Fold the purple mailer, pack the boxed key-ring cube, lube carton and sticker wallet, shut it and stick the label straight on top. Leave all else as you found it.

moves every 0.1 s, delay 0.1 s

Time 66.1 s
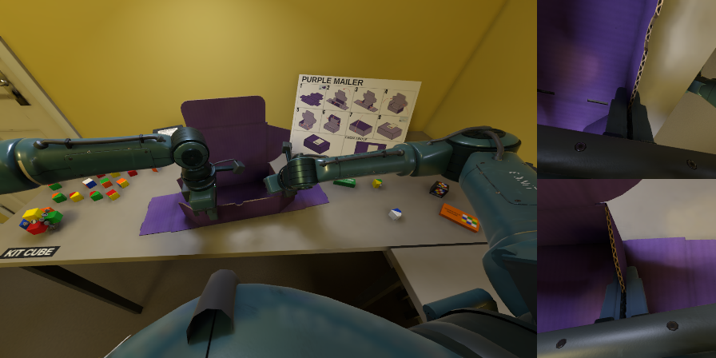C543 R506608354475576560593501537003e592549315 L464602321500600501520501402003e399536285 E487543

R498508499501505499500
R496508498501509499500
R495508498501510499500
R495508498501509499500
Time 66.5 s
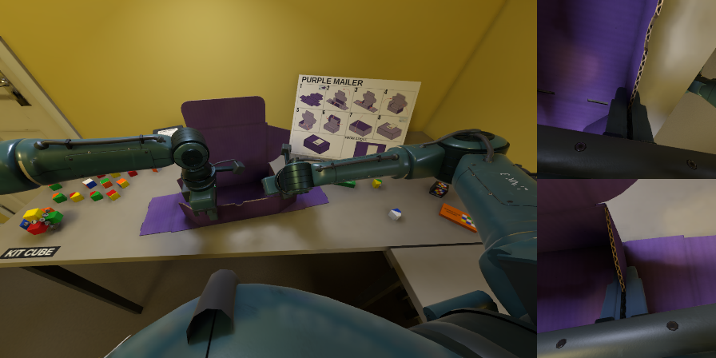C543 R505608354481576563596501529002e589551317 L464602321500600501521501402003e399536285 E487543

R496508498501507499500
R496508498500506499500
hold
hold
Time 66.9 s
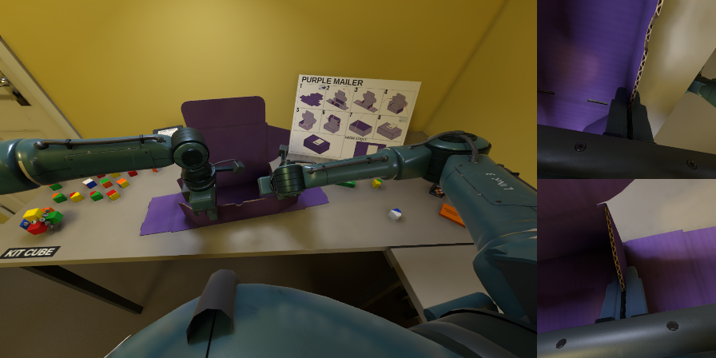C543 R504608353486575564598501521002e585552318 L464602321500600501521501402003e399536285 E487543

R499508499
hold
R499507499
R499504499495500498500
R499500500490500496500
R500496502487500496500
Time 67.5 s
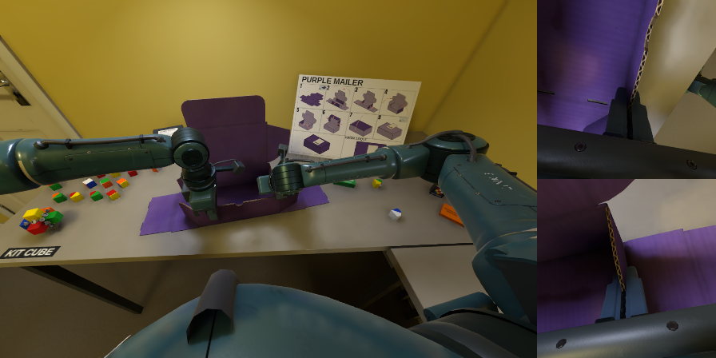C543 R504608353487579560598501520002e585551318 L464602321500600501521501402003e399536285 E487543

R500494503486499496500e494486504
R499492505484500495500e492485505
R498490508481500494500e487487506
R498489510479500494500e482488507
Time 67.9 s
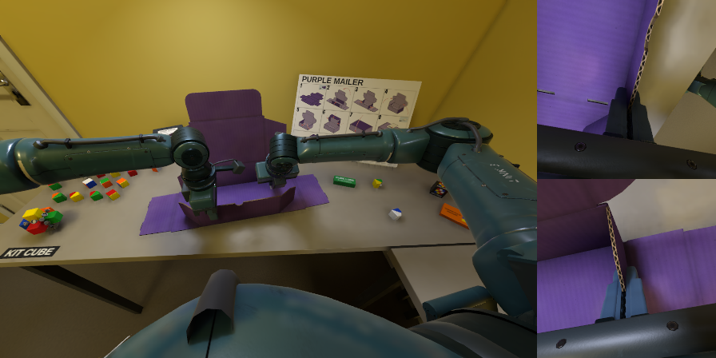C543 R504605355491592538598500521002e581546320 L464602321500600501521501402003e399536285 E487543

R499490510477500494500e476491508
R499491510478501494500e473492508
R498493510481500494500 Le500500500
R499495507489500496500
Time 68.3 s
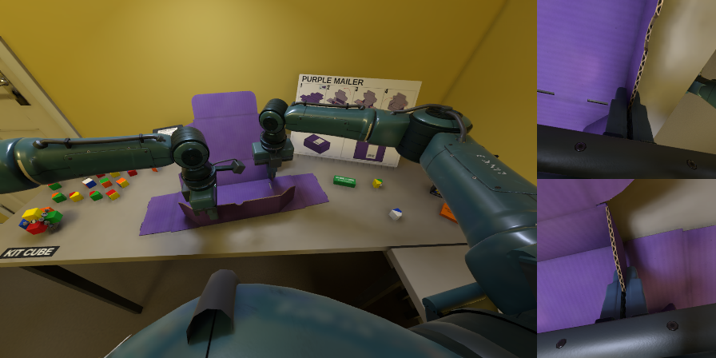C543 R503600359498600506598500521002e571542323 L465601321500600501521501402003e399535285 E487543

hold
hold
hold
R501500501501500499540
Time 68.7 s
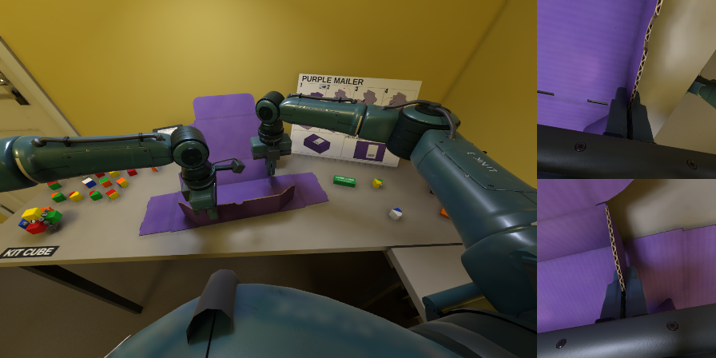C543 R503600359499600503598500521002e569542323 L465601321501600501521501402003e399535285 E487543

R501500501501500499540
R500500501501500499540
R499501500500500500540
R499501500500500500539
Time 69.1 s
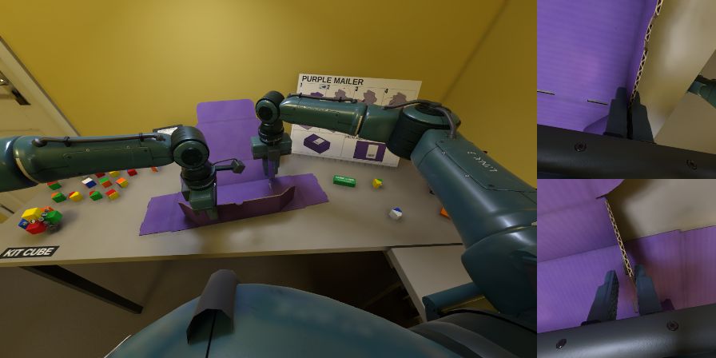C543 R503600360500600503598500521030e569542323 L465602321500600501521501402003e399535285 E487543

R500501501
hold
hold
hold
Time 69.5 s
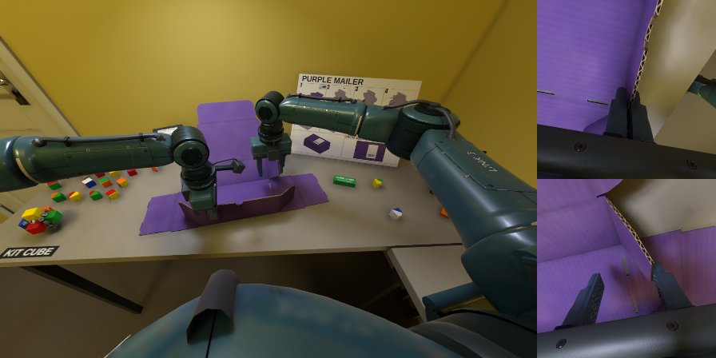C543 R503600360500600503598500521060e569542323 L465601321500600501521501402003e399535285 E487543

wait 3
R501500498500500501500
R507498486497500506500
R514495475494500512500
R518494474493499520500
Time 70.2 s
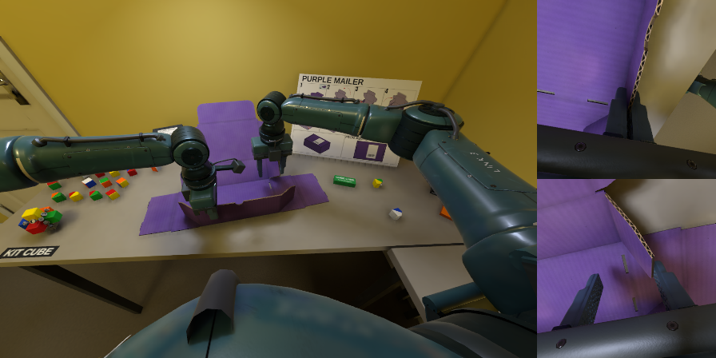C543 R505599356494600501598505521060e577543321 L465601321500600501521501402003e399535285 E487543

R519494480492499526500
R521494486492499529500
R524494488493500530500
R530495483494500526500
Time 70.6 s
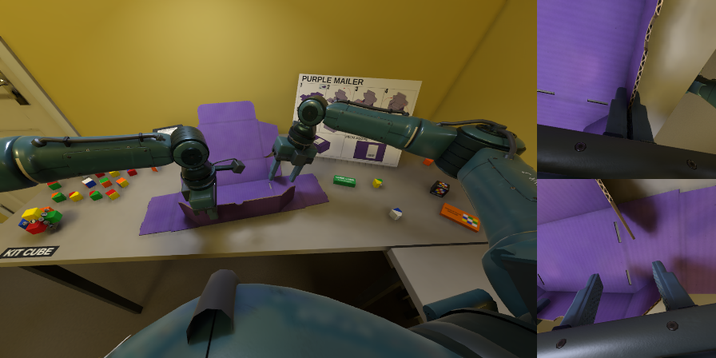C543 R513596348459591491589542519060e600550310 L464601321501600501521501402003e399535285 E487543

R534498476495500520500
R521499467497500512500
R503501464e522494477
R483501473499499501500e503497497
